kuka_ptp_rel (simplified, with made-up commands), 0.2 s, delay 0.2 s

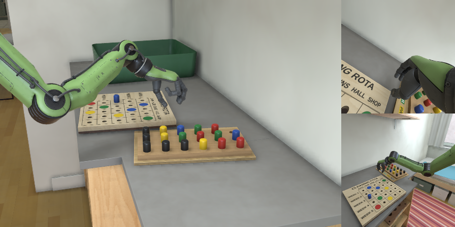R joints 21 32 92 -74 40, 591 -442 889, 17 -14 -97, 74 -64 22, 31, tips 15 24 124, 24 70 126, 6 70 125, -10 41 66. Torso joints 680. Base. Camera -363 -1194 1299, 73 58 -35, 62 -79 -1

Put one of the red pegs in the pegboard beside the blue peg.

PTP_REL {A1 2.45, A2 2.65, A3 -7.19, A4 2.43, A5 2.77}
GRIP(31.6)
